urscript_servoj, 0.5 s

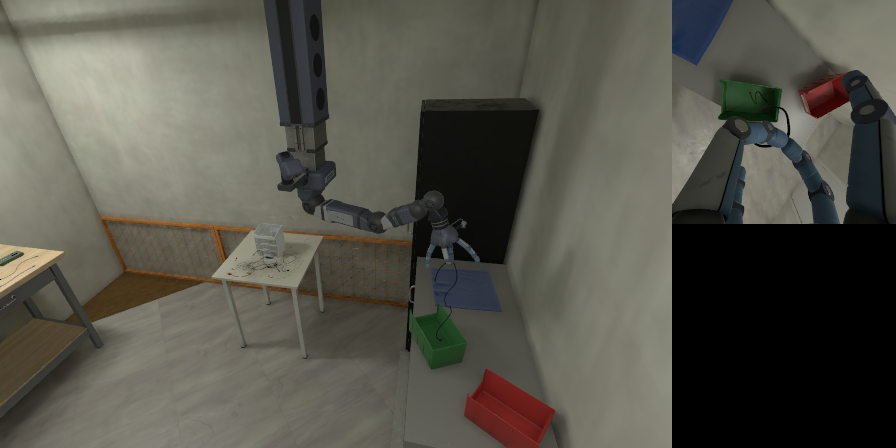R joints -76 83 49 0 -111 76, 159 632 1350, 9 35 -93, 100 -2 9, 0, tips 0 -6 133, 90 0 145, 0 7 133, -89 0 145. Torso joints 507. Base. Camera 1258 651 2142, -79 -34 -50, -37 93 -6
servoj([-1.3237, 1.4568, 0.8528, -0.0002, -1.9404, 1.3278])
rq_move(255)
set_thumb([0.000, -0.006, 0.133])
set_index([0.090, 0.000, 0.145])
set_middle([0.000, 0.007, 0.133])
set_ring([-0.089, 0.000, 0.145])
set_torso([0.507])
set_base([0.000, 0.000, 0.0000])

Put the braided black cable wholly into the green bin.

servoj([-1.3238, 1.4720, 0.8379, -0.0003, -1.9401, 1.3278])
rq_move(254)
set_thumb([0.000, 0.008, 0.121])
set_middle([0.000, -0.014, 0.115])
set_ring([-0.090, 0.000, 0.145])
set_torso([0.454])
